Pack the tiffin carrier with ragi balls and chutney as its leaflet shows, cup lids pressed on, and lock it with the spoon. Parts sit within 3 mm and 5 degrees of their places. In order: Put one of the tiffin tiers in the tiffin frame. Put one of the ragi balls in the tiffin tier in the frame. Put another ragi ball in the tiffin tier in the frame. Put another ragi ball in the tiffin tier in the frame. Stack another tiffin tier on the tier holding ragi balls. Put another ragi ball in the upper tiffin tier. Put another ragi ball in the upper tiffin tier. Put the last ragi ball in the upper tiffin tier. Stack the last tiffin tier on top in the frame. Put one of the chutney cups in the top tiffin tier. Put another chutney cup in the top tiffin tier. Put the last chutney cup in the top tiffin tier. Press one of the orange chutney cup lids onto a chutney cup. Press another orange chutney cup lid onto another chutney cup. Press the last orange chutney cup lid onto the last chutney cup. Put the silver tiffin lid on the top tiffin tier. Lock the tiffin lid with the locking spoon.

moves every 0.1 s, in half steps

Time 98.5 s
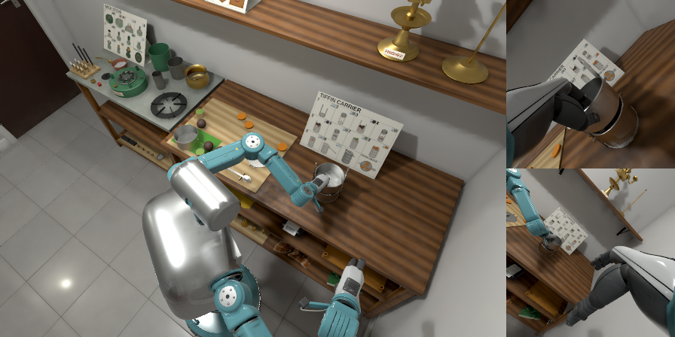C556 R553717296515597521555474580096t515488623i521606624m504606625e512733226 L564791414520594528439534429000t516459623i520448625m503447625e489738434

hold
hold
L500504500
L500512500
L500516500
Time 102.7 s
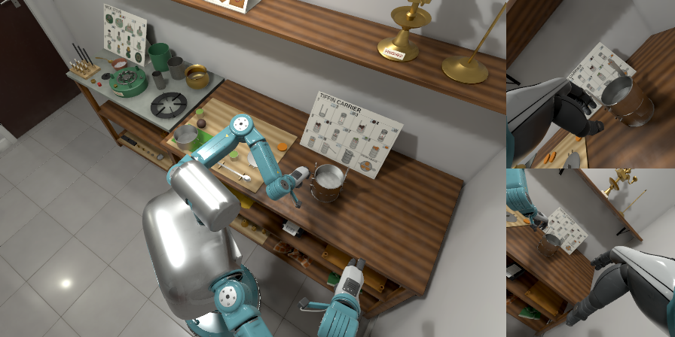C556 R553717296515597521555474580096t515488623i521606624m504606625e512733226 L540772411520594529439535428031t515478626i521427627m504438623e481720442

Lt500531500i495470499m502521461
Lt500531497i495473496m502515460
Lm501505474
hold
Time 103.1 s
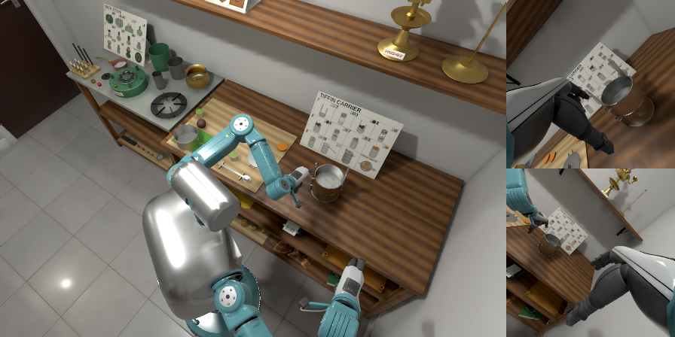C556 R553718296515597521555474580096t515488623i521606624m504606625e512733226 L540772411520594529439535428069t515510624i516396624m506457579e481720442

Lm500500494
Lm500500496
L491504516496502500500t500490501i499505501e484490516
L477510544491504499500t500484501i499511501e455478546
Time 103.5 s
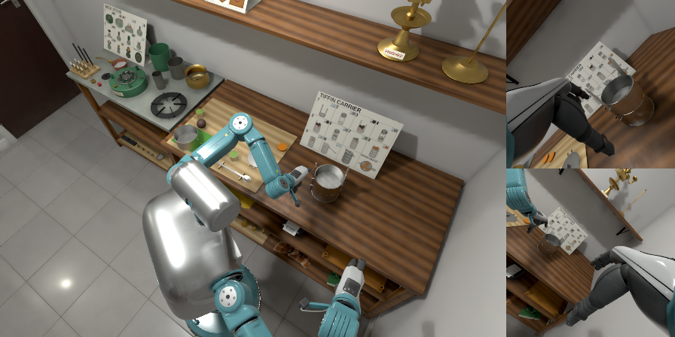C556 R554718296515596522555474579096t515488623i521606624m504606625e512733226 L539772414520594527439533428065t515507624i515398625m506457575e480719443

L462516570485508498500t500484501i500511501e427488575
L453522586479510500500t500489500i500512500e401508595
L449524593478510499500t500494500i500505500e382534601
L445522595479508500500i500505500
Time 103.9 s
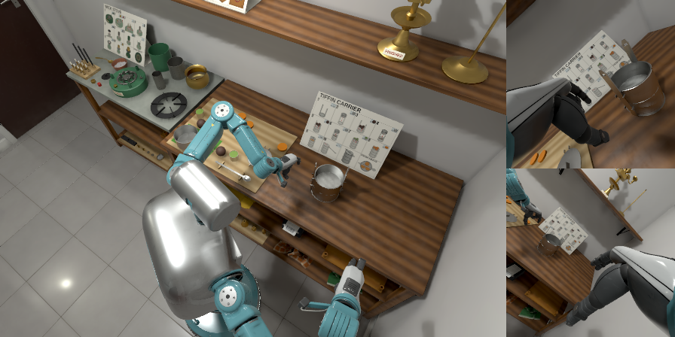C556 R554718296515597521555474580096t515488623i521606624m504606625e512733226 L530777431522597512434524429045t515493624i515411625m506457575e460721461

L440524592479508500500t500496500i500503500
L437524589479508500500t500491500i500508500m500500498
L434526587480508498500t500498500i500502500m500500499
L431524583482508499500t500502500
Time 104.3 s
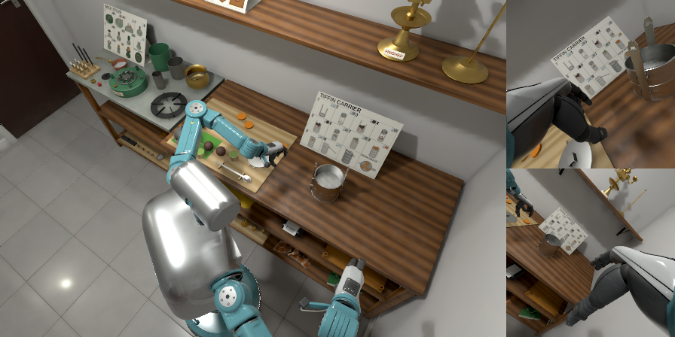C556 R553718296515596522555474580096t515488623i521606624m504606625e512733226 L516782449523597496430514430037t515488624i515416625m506457573e431730474

L426524580484508500500t500505500m500500501
L424524576484508500500
L420524571484508500500
L415522567485508498500
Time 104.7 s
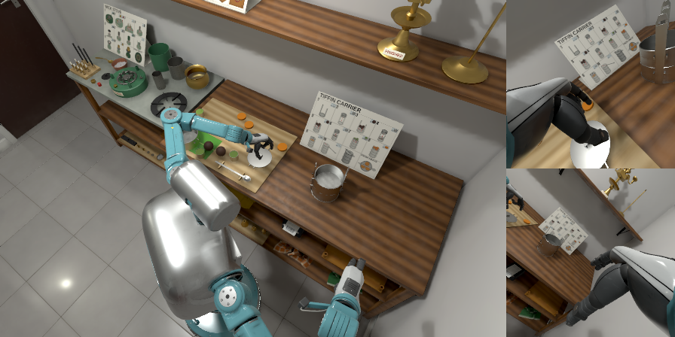C556 R553718296515597522555474580096t515488623i521606624m504606625e512733226 L500787464523596483426506433042t515492624i515414625m506457574e402738472

L412522560487506499500
L409522554488506500500e403532451
L405522549490506501500e413536447
L402522543490506501500
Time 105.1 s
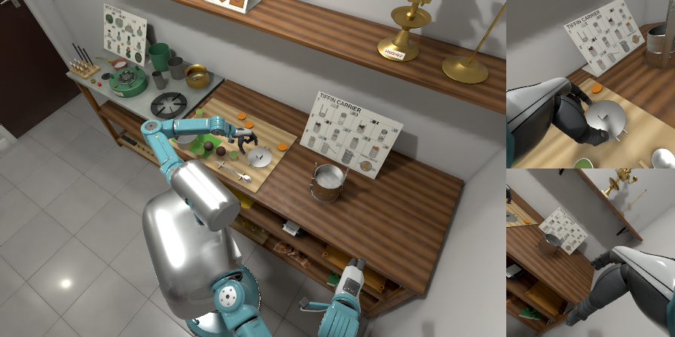C556 R553718296515597521555474580096t515488623i521606624m504606625e512733226 L483791474523594475423502436042t515492624i515414625m506457574e380745463

L400522537493504500500
L401522535493504500500
L401520535493506500500e448518447
L400520537492506502500e457522450
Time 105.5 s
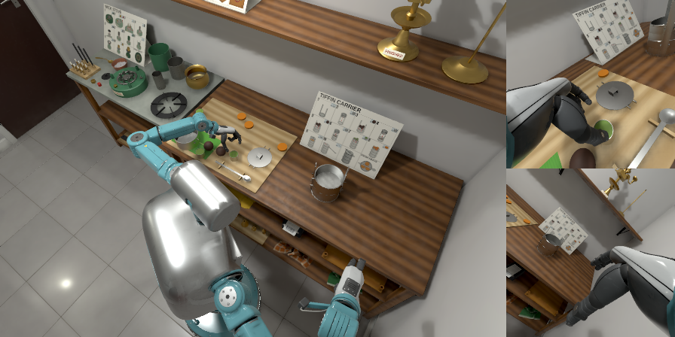C556 R553718296515597521555474580096t515488623i521606624m504606625e512733226 L459796482522592469421498439042t515492624i515414625m506457574e367749451

L405520533495504501500e468522456
L417518528495504501500e474514464
L440512521e485510478
L471506511497502501500
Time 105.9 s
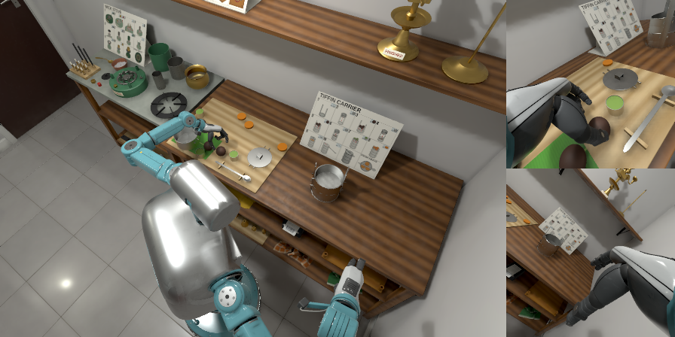C556 R553718296515597521555474580096t515488623i521606624m504606625e512732226 L444799487521591465420496440042t515492624i515414625m506457574e361753443

L494502503499502502500
hold
hold
hold
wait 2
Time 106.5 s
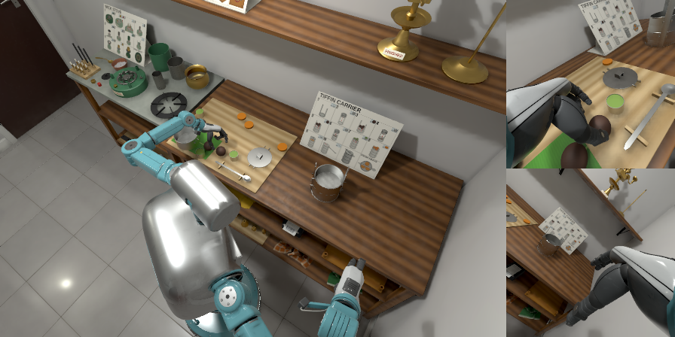C556 R553718296515597521555474580096t515488623i521606624m504606625e512733226 L444799488520591465419495441042t515492624i515414625m506457574e361753443

L500524500
L500548500
L500554500500498500500
L500546500
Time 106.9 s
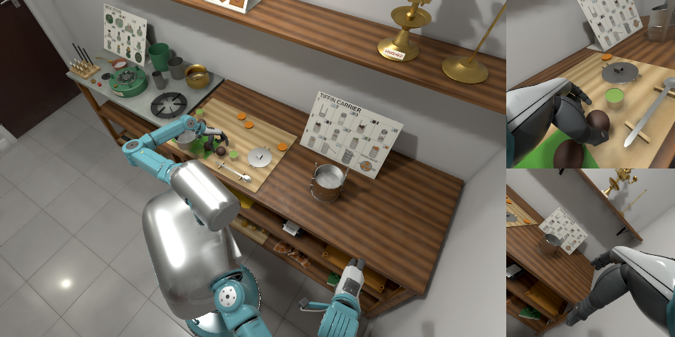C556 R553718296515597521555474580096t515488623i521606624m504606625e512733226 L444807488520591464420495441042t515492624i515414625m506457574e361754443

L500528500
hold
hold
hold
Lt500494500i500505500
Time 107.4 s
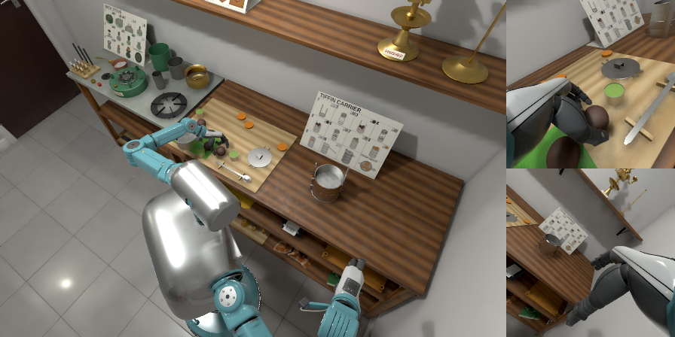C556 R553718296515597521555474580096t515488623i521606624m504606625e512733226 L444810488520591465420495440042t515492624i515414625m506457574e362754444

hold
Li500505500
Lt500496500i500505500
Li500505500
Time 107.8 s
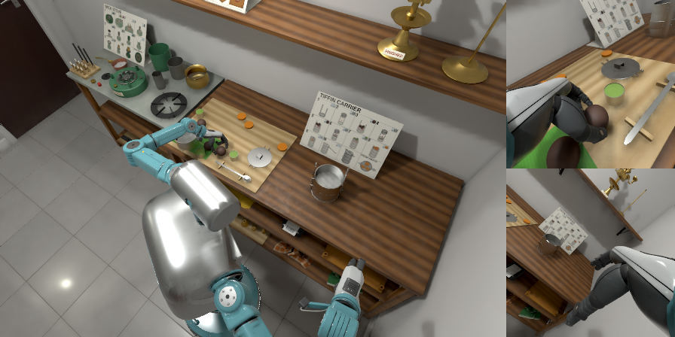C556 R553718296515597521555474580096t515488623i521606624m504606625e512733226 L444810488520591465420495440033t515487624i515420625m506457574e362754444

Lt500497500i500505500
Lt500496500i500505500
Li500505500
Lt500495500i500505500
Li500506500
Lt500495500i500506500
Lt500495500i500506500
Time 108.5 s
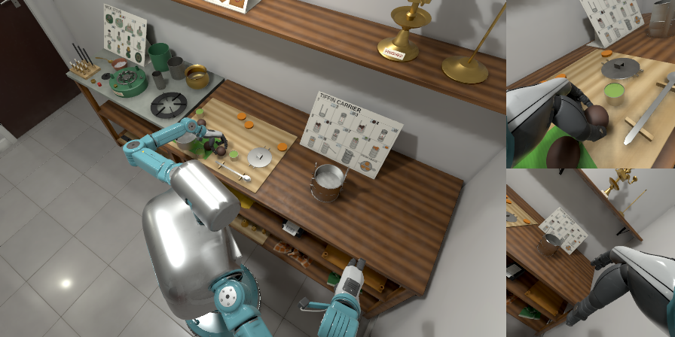C556 R553718296515597521555474580096t515488623i521606624m504606625e512733226 L444810488520591465420495440029t515485625i515425626m506457574e362754444

Lt500495500i500507500
Lt500494500i500503500
hold
Lt500497499i501506499m500500499
Lt500497499i501507499
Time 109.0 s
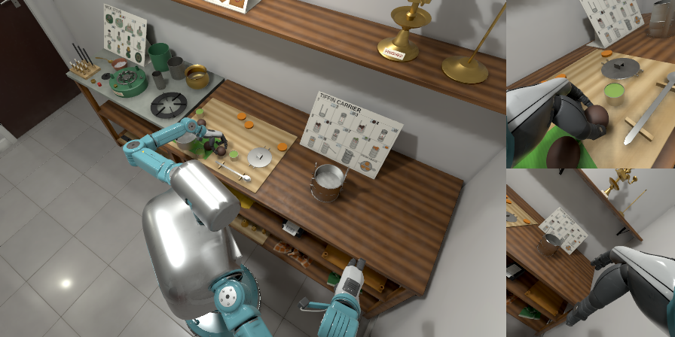C556 R553718296515597521555474580096t515488623i521606624m504606625e512733226 L444810488520591465420495440027t515483625i515426626m506457574e362754444

hold
Lm500500499
hold
hold
L500468500e498502496
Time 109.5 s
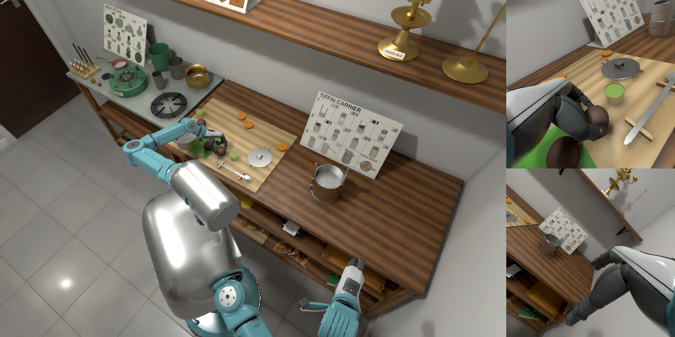C556 R553718296515597521555474580096t515488623i521606624m504606625e512733226 L444810487520591465420495440027t515484625i515427626m506457573e362754444

L500438500
L500418500
L498416499
L500418500
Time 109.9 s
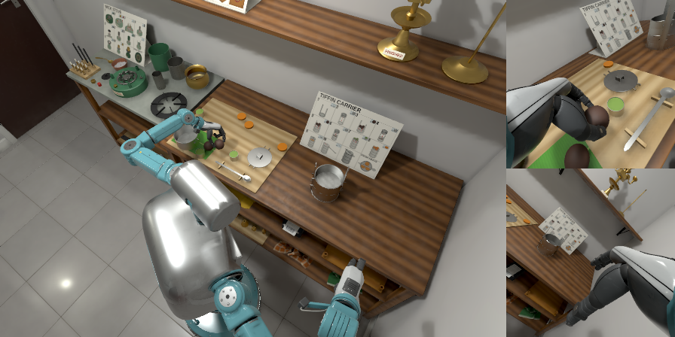C556 R553718296515597521555474579096t515488623i521606624m504606625e512733226 L444795487520591465420495440027t515484624i515427626m506457573e361752443

L500428500e503494506
L500454500
hold
hold
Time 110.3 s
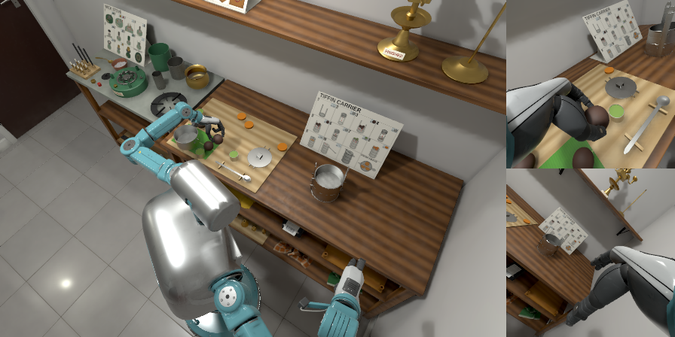C556 R553718296515597521555474580096t515488623i521606624m504606625e512733226 L444785487520591465420495440027t515484624i515428626m506457573e361751444

hold
hold
B501500499
B508500496
B521499489
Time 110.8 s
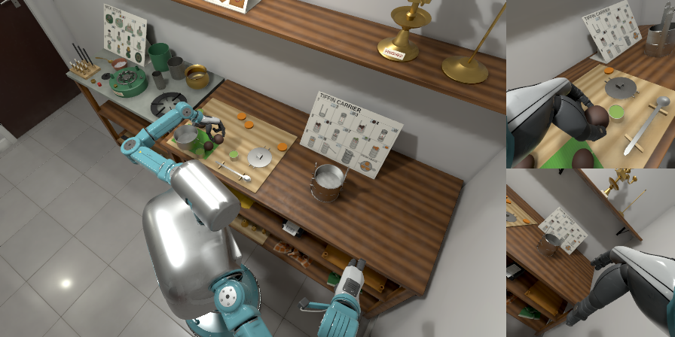C556 R554717295515596521555474579096t515488623i521606624m504606625e513733226 L445785488521591465420495441027t515484624i515428626m506457573e363751445

B535497481
B547495475
B555495471
B558495469
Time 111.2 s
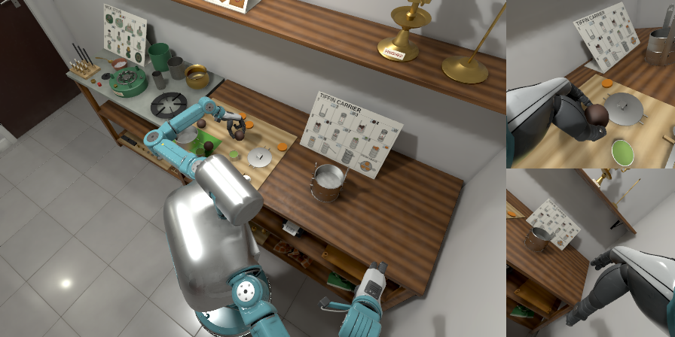C556 R569718293517596520561474575096t515488623i521606624m504606625e523733227 L475785493518591463416495447027t515484624i515428626m506457573e389751456

B557495469
B553495471
B544495475
B533497482
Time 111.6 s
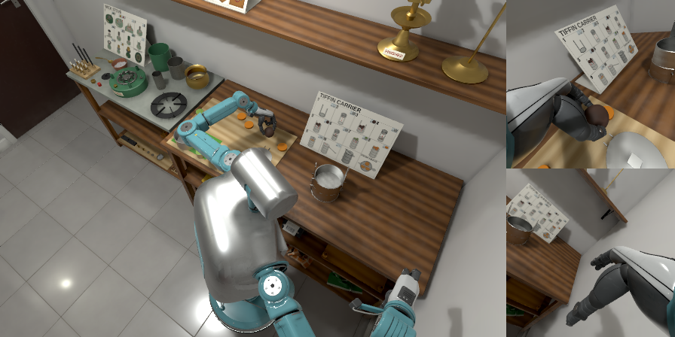C556 R588718289518597519567474569096t515488623i521606624m504606625e535733227 L511785496514591462411495454027t515484624i515428626m506457573e422751466

B519498490
hold
hold
hold
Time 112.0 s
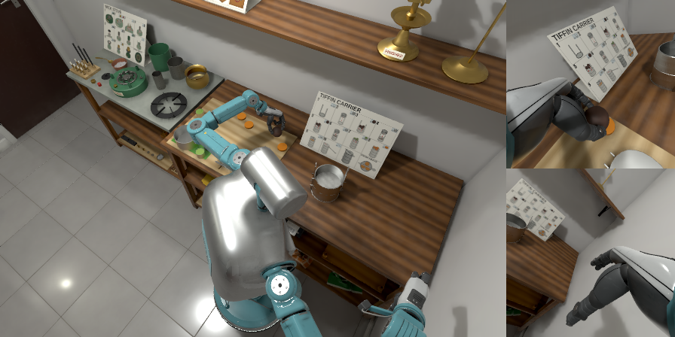C556 R591718287519597518568474568096t515488623i521606624m504606625e537733226 L519785496513591461410495456027t515484624i515428626m506457573e429751468

hold
hold
hold
hold
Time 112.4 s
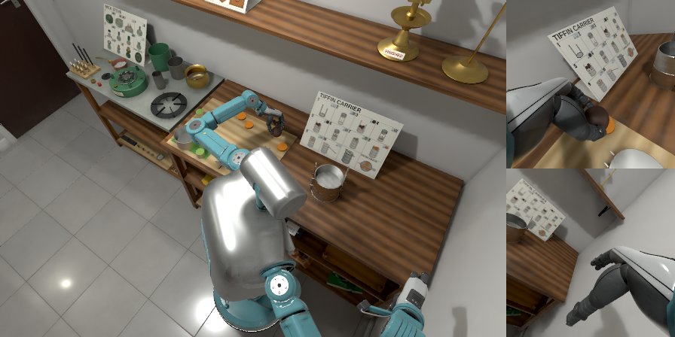C556 R591718287519597518568474568096t515488623i521606624m504606625e537733226 L518785496514591462410495456027t515484624i515428626m506457573e428751468

hold
hold
hold
L513482482500512500500
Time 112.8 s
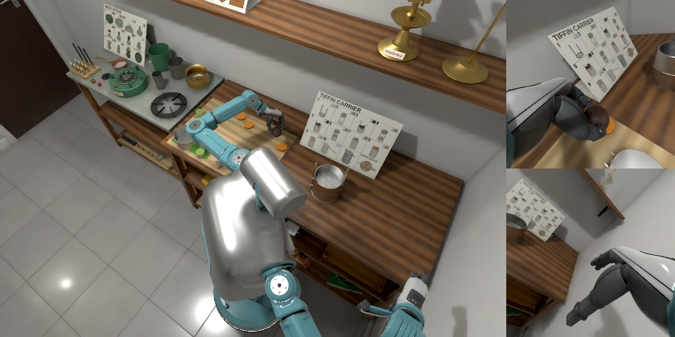C556 R591718287519597518568474568096t515488623i521606624m504606625e537733226 L518785496514591462410495456027t515484624i515428626m506457573e429751468

L527462460500524500500
L540448447500532500500
L542444443500536500500
L544444440500540500500
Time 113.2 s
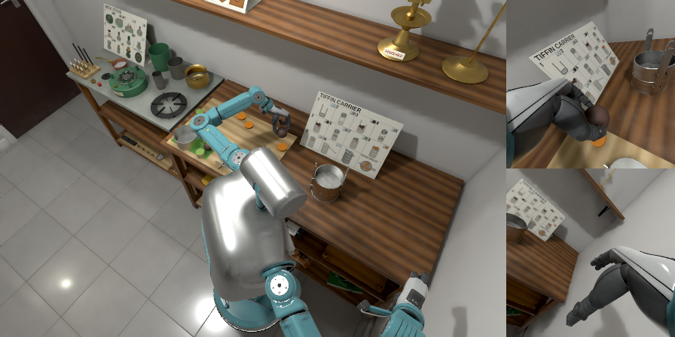C556 R591718287519597518568474568096t515488623i521606624m504606625e537733226 L525776486505591460403495476027t515484624i515428626m506457573e435748473

L545446438500540500500
L545448438498538499500
L545450438498538499500
L545454438500538500500
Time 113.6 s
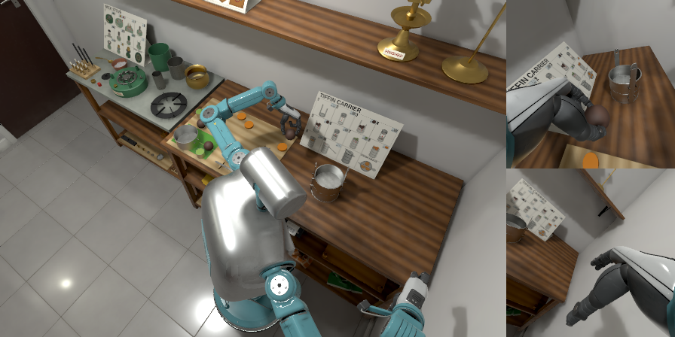C556 R591718287519597518568474568096t515488623i521606624m504606625e537733226 L534765473494591460400495504027t515484624i515428626m506457573e446744481

L545460438499540502500
L545464438499540502500
L545468438498538499500
L543472437498538499500
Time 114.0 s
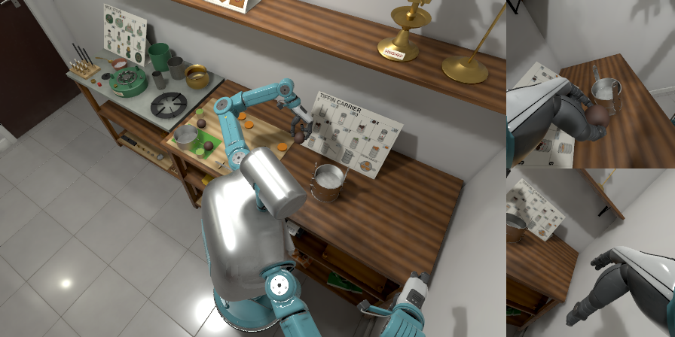C556 R591718288519597518568474568096t515488623i521606624m504606625e537733226 L543757460482591463405495532027t515484624i515428626m506457573e462738487

L543478437500538500500
L543484437500538500500
Re499500502 L543490437498538499500e580470502
L543498437498538499500
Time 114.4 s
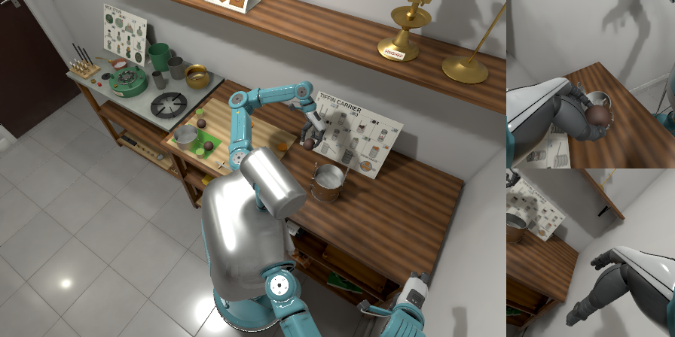C556 R591718288519597518568474568096t515488623i521606624m504606625e537733226 L551753447473591469418495557027t515484624i515428626m506457573e480733489

L543504437500538500500
L544508435500538500500
L544510435500538500500
L543516437498538499500
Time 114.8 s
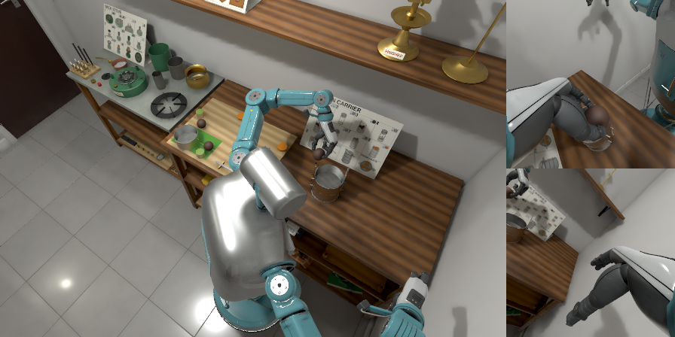C556 R591718288519597518568474568096t515488623i521606624m504606625e537733226 L559754435466591477435495576027t515484624i515428626m506457573e499728486

L540528442498536499500
L529556457500526500500e556506479
L517582475500514500500
L505588491
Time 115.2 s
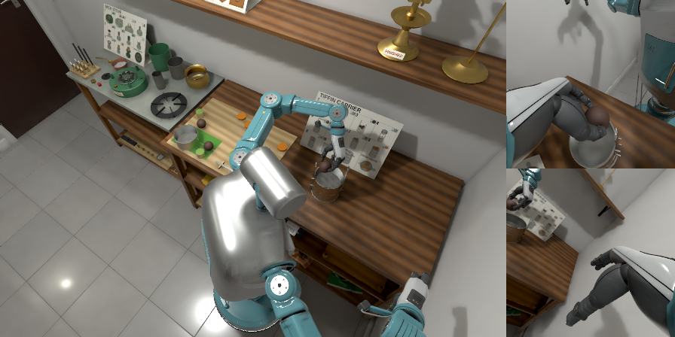C556 R591718287519597518568474568096t515488623i521606624m504606625e537732226 L566763425461591485453495588027t515484624i515428626m506457573e511730481

L501580498
L500548500501500498500
L498518499
hold
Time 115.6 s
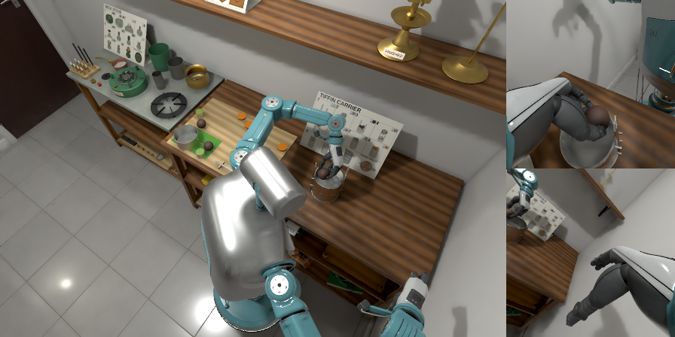C556 R591718287519597518568474568096t515488623i521606624m504606625e537732226 L566777424462591486455495589027t515484624i515428626m506457573e511735482

hold
hold
hold
hold
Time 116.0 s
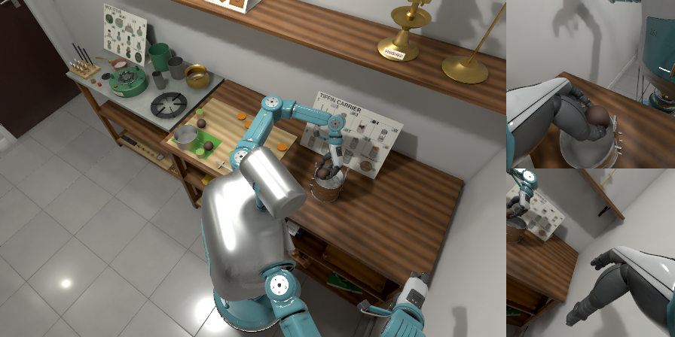C556 R591718288519597518568474568096t515488623i521606624m504606625e537732226 L566777424462591486454495589027t515484624i515428626m506457573e511735482

L502526501
L504554500
L504566500
L504560500498500499500e505518499
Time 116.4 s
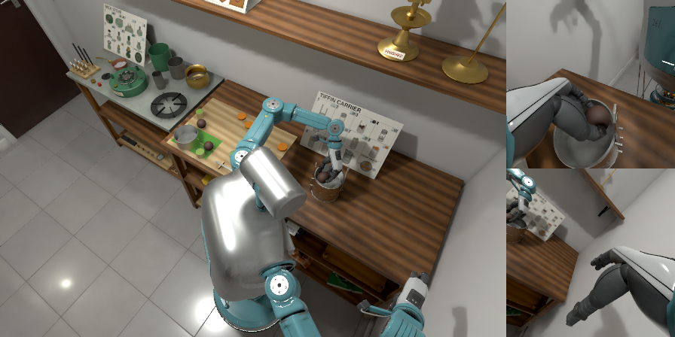C556 R591718288519597518568474568096t515488623i521606624m504606625e537732226 L567786424462591486454495589027t515484624i515428626m506457573e512739482

L500544500
L497528501
L496516500
L496512500
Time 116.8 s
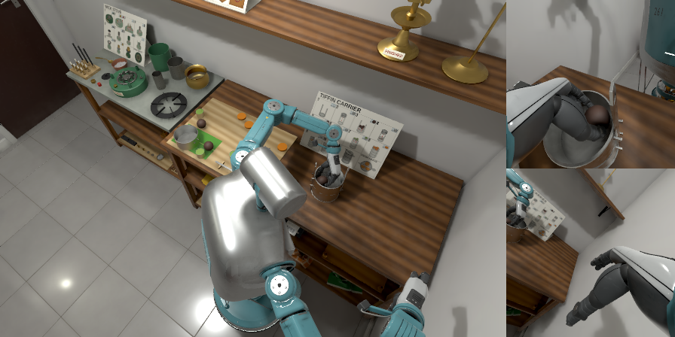C556 R591717288519597518568474568096t515488623i521606624m504606625e537733226 L567793424462591485454496589027t515484624i515428626m506457573e512741482

L497510498
L498510499
L500506500
hold
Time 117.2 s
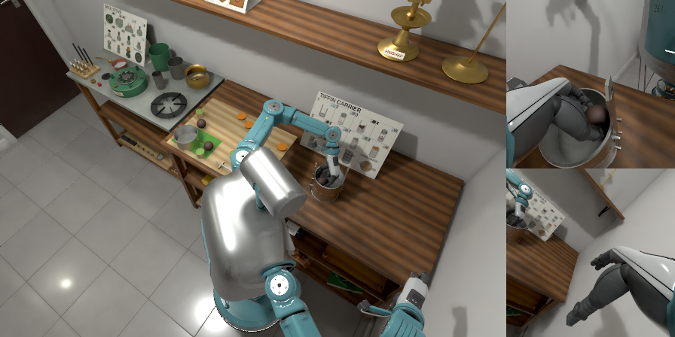C556 R591718287519597518568474568096t515488623i521606624m504606625e537732226 L566795424462591485454496589027t515484624i515428626m506457573e511742482

hold
L500502500
Lt500498500i500502499
Lt500502500i500495500m500500501
Lt500504500i500491500
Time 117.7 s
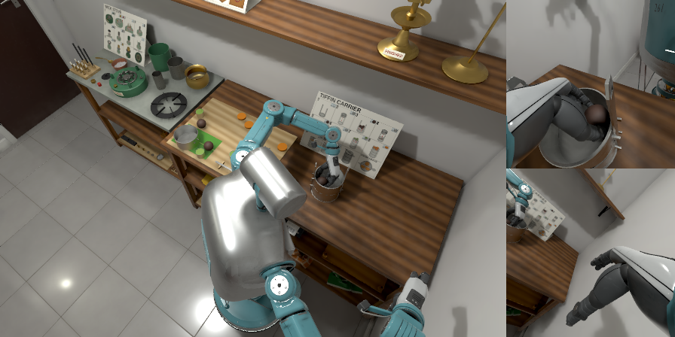C556 R591718287519597518568474568096t515488623i521606624m504606625e537733226 L566795424462591485454496589029t515485625i515426626m506457573e512742482

Lt500504500i500491500m500500502
Li500494499
hold
Li500500499
